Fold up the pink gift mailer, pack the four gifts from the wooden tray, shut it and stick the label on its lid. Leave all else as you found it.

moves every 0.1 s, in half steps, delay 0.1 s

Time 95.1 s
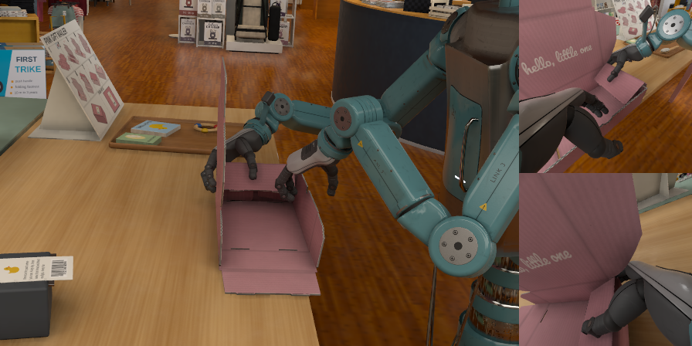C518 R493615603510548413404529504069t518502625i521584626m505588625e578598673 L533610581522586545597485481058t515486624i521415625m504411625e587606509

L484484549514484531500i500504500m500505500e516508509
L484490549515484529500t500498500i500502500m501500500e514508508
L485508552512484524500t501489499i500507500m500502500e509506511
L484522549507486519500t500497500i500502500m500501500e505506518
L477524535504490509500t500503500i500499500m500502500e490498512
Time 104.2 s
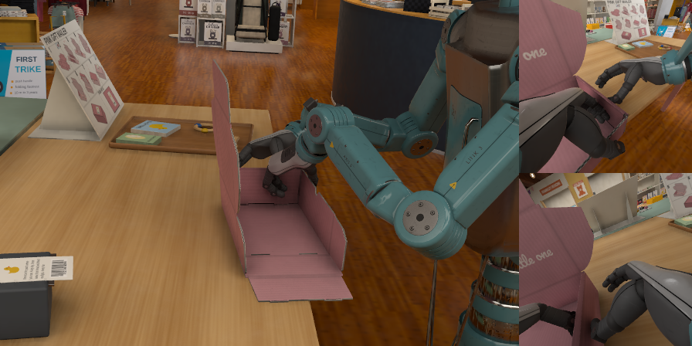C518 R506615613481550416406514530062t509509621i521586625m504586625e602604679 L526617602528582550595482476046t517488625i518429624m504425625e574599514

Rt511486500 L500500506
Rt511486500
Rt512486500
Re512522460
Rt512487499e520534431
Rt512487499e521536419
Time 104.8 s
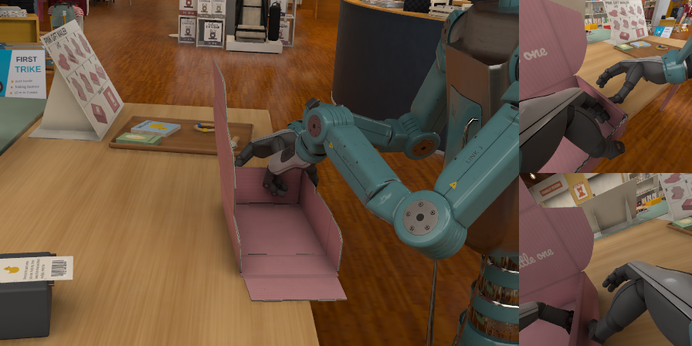C518 R506615614480550416406514530065t513506621i521586625m504586625e604606677 L526617602528582550595482475046t517488625i518429624m504425625e574599514

Re518532416
Rt511487499e515526411
Rt511487499e512520408
Re507516409
Rt511489499e504510435
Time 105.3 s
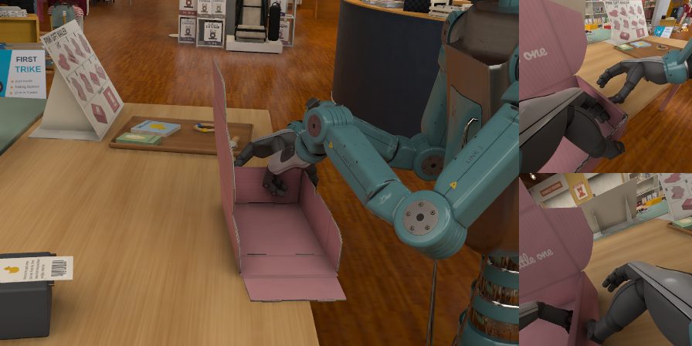C518 R506615614481550416406514530066t515505621i521586625m504586625e607613657 L526617602528582550595482475046t517488625i518429624m504425625e574599514

Rt511487499
Rt511489499
Rt511487499
Rt511489499
R504498487499500502500t510487499
R504494485499496512500t510489499e513500512
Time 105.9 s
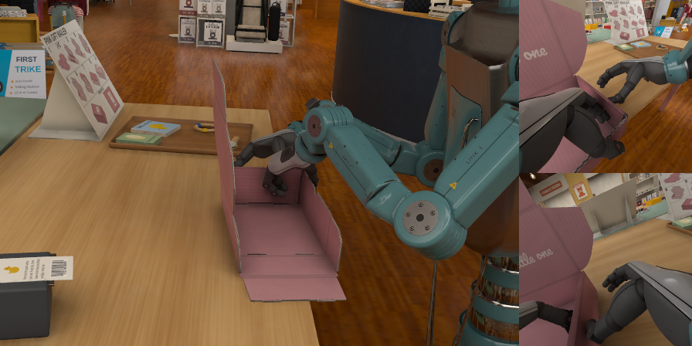C518 R507615614481550416406514530066t515505621i521586625m504586625e607614650 L526617602528582550595482475046t517488625i518429624m504425625e574599514

R506490481499490525500t510487499e519498537
R508490479499486531500t510489499e520494547
R509492477499486531500t509487499e518494540
R509492477498488530500t509489499
R509492477497488532500t509487499
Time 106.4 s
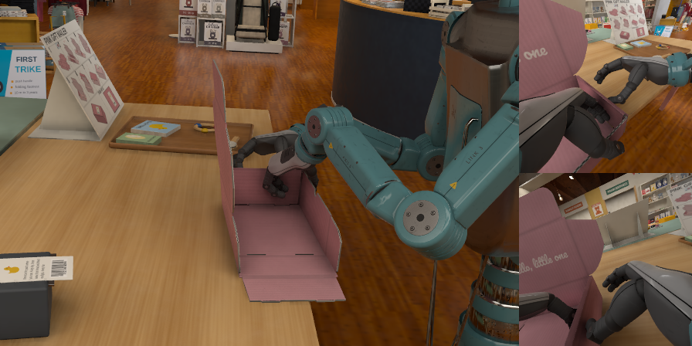C518 R507612613478547414402492521065t516506621i521586625m504586625e610612661 L526617602528582550595482475045t516488625i518430624m504425625e574599514

R510492478499486533500t509489499
R510492478499486531500t509487500
R509494477498488530500t509489500
R509496477498488530500t509487500
R509498476501484527500t509489499
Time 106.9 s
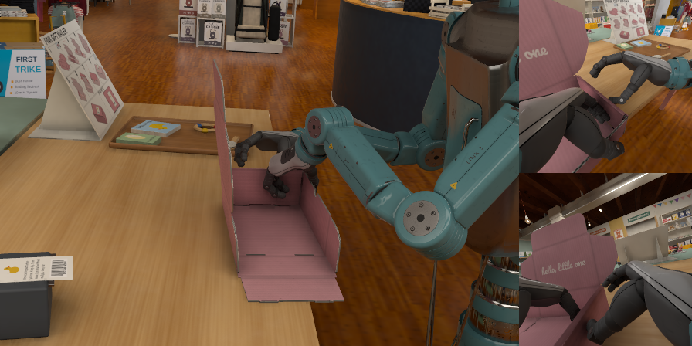C518 R508609611476540412407463508066t514505621i521586625m504586625e610609672 L526617602529582550595482475046t516488625i518431624m504425625e574599513

R508498473503480526500t509488499
R508498471507476521500t509489499
R508500471508472515500t508488500
R506502471511470512500t509490500
R506504471512470510500t509489500
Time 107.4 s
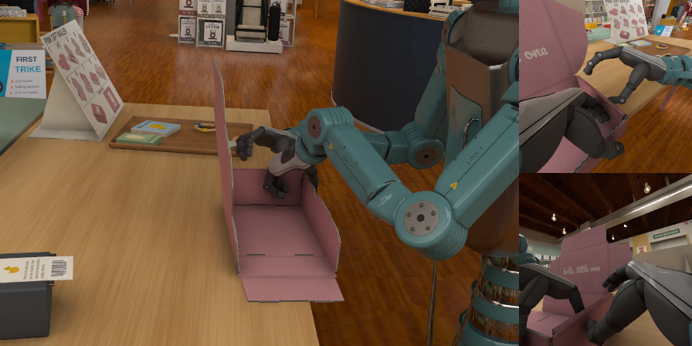C518 R509607609486542410418444487067t514504620i521586625m504586625e603608671 L526617601529582550595482475046t516488625i518431624m504425625e574599513

R506504473513472504500t509493500
R505504476513476499500t509495500
R501506482512488489500
R500512485510500480500t508500501
R501516490504504485500t508503501
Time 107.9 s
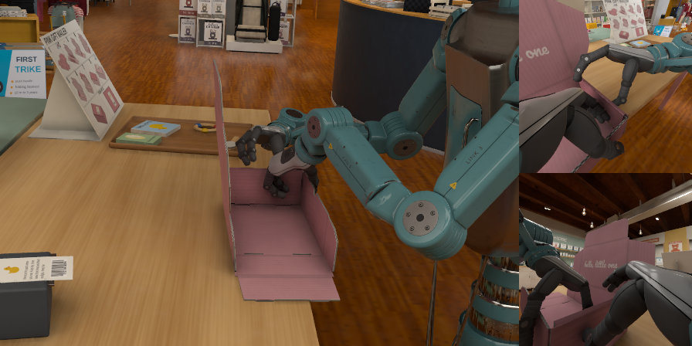C518 R510608605506554416425447461077t514494620i521586625m504586625e592604674 L527617602529582550595482475045t516488625i519431624m504425625e574599514

R502520492
R505524491t506501501
R505526489t504504501
Rt503505501
R503510488t502504501
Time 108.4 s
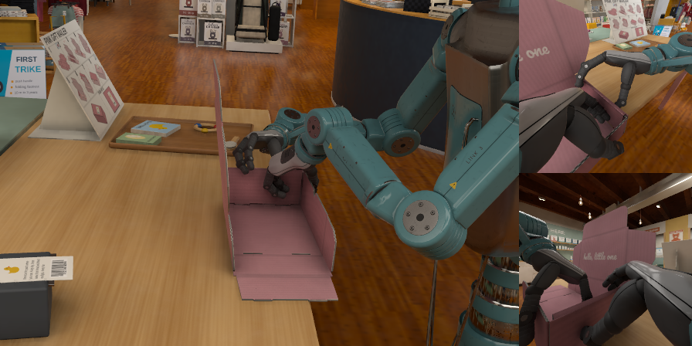C518 R509612606509556418422453459077t518494621i521586625m504586625e591603675 L527617602529582550595482474045t516488625i519430624m504425625e574599514

Rt501505501
Rt501506500
Rt501508500
R501512490t500508500
R501518490t500508500
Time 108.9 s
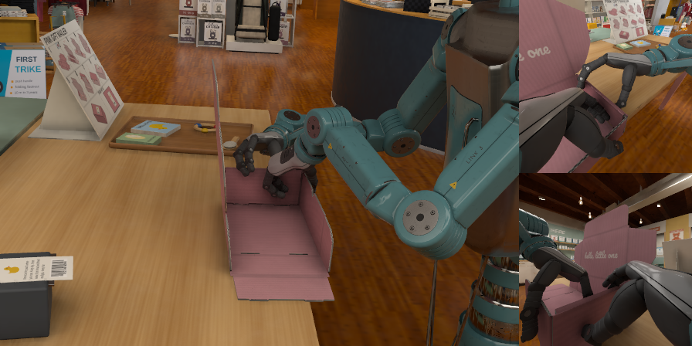C518 R510612606510556418422454459074t517498622i521586625m504587625e591603675 L526617602529582550595482475044t515486625i519430624m504425625e574599514

R500522492t499508500
R500526492t499508500m499498500
R500528492m498496501
R500530492t500507501m497494501
R500526492m496492500
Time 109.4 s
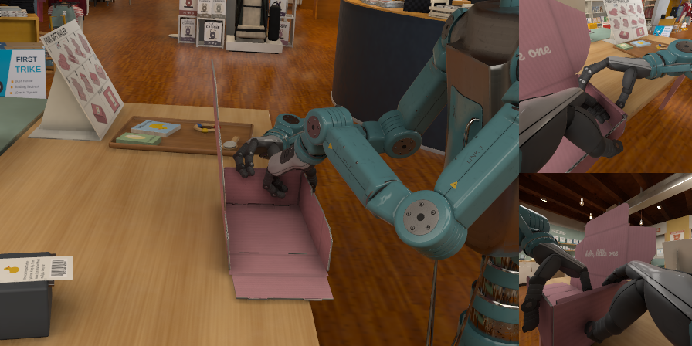C518 R510614606509556418422452459071t515503623i521586625m507592625e591604674 L526617602529582550595482475043t515485625i518429624m504425625e574599514

Rt501507500m495489500
Rm496491500
Rt503507500m497492500
R500510492497504495500t504508500m497492500 Li501496501
R500508492t505508500 L502504507501500496500t499504500i501491501m500495500
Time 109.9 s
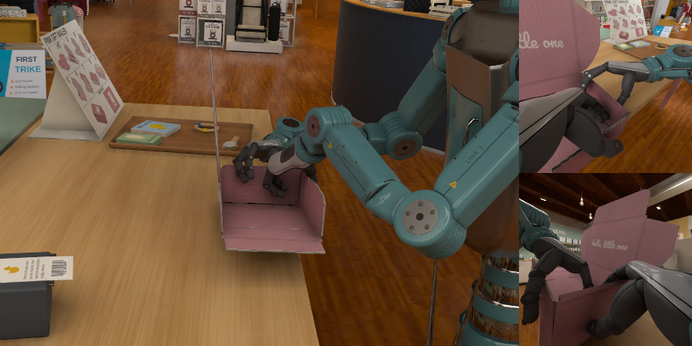C518 R510616606509556418422452459067t512505623i521586625m504588625e592604673 L526617602529582550595482475044t516485625i519428624m504425625e573599514

R500504492t505509500 L504506507498496491500t499512501i502483502m500486501
R500500492t506510500m498493500 L505510505496496491500t499516500i502478501m500481500
R501494490t507510500 L505514504495496490500t500514499i502476500m500485500
R501492490t509511500 L505514504495496488500t500510498i503474498
R501488490t511511501m500498501 L505512505495496488500t500505499i503474497
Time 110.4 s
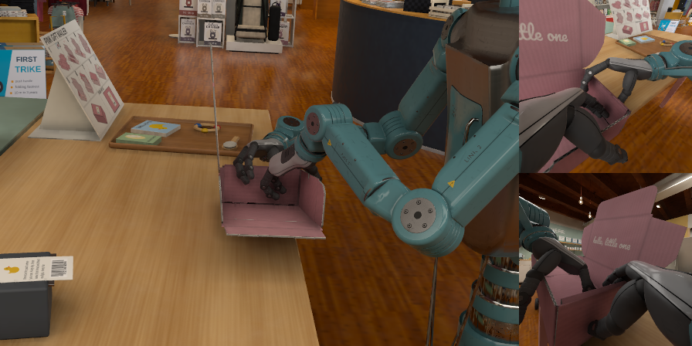C518 R510616606509557418422453459064t510505623i521586625m503583625e592604674 L527617602531581549595477478068t515498625i519422626m504409626e573599515

R501486490t513511501m500500501 L506512508497496489500t500501500i504475497
R501486488t514512501m500501500 L506510508497496489500t500498500i505480496
R501486490m501503500 L506508508497496489500i505489497
R500486492t511512501m501504500 L507510506496496491500i506495499
R500490492t510512501m501504500 L507510506495496488500i506499500
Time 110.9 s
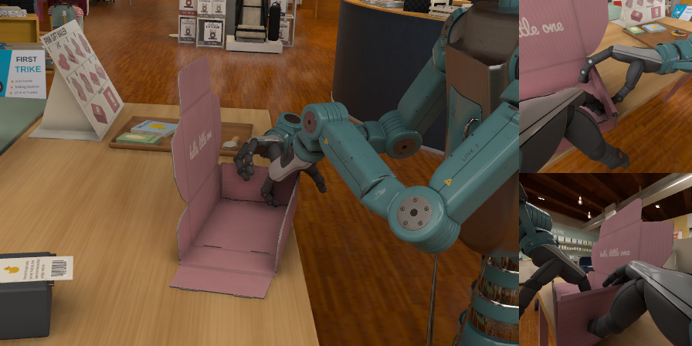C518 R510614606509556418421453460062t512507624i521586625m503582626e592604674 L528619602536580547593466487089t515503624i518393623m504404625e572598518

L509512507495498488500i506503501m500499500
Rt509512500 Li506506501
Li507507502
Rm501500500 L509512505502504494500i506509503
Li506511503m498497501
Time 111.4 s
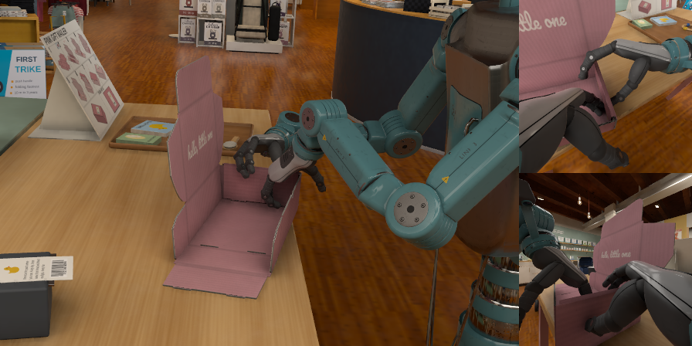C518 R510613606509556418421453460065t516506625i521586625m503586626e592604675 L528620602537580546592462492088t515502624i520393623m505406625e571598520

L509510507i505512503m497496501
Li505513503m497495501
Rt505514499 Li505514503m497494501
Li505515503m497493501
Rt504515499 Li505516503m496491501
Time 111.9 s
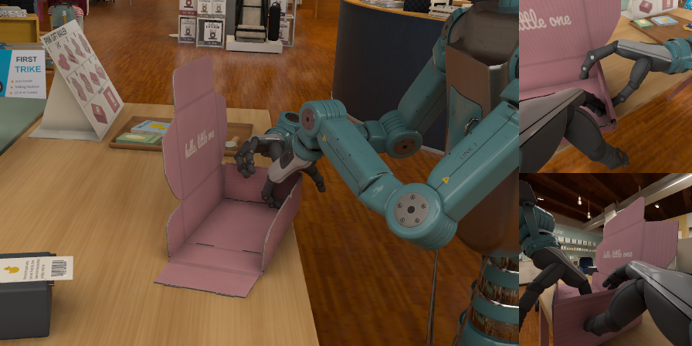C518 R510613606509556417421454460066t518505625i521586625m504586626e592604675 L528620601537580547592462493085t515502624i521397624m505408625e571598520

Li505517503m496490501
Rt503516500 Li505518502m496489500
R497500497t502516499 Li505518502m496488500
R496512499t502517499 Li505518503m496486500
R498520499t501517499 Li505518502m495485499
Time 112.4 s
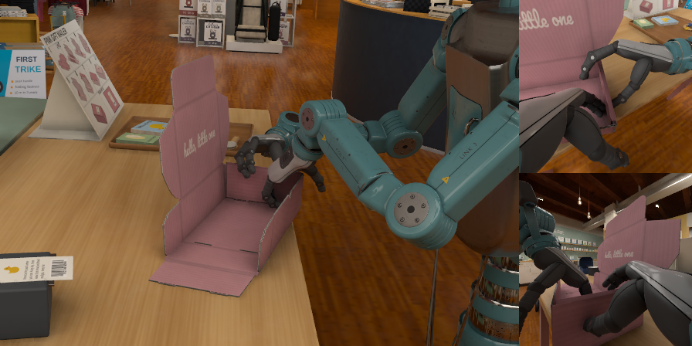C518 R510613606509556417421454460066t518506624i521586625m504586626e592604675 L528620601537580547592462493083t515503624i521400624m505409626e571598520

R498522499 Li505519502m495484499
R497524497t496513500 Li505520502m495484499
R497522495t494510500 Lm495485499
R497522495t493509500
R497526495t493507500m499499500
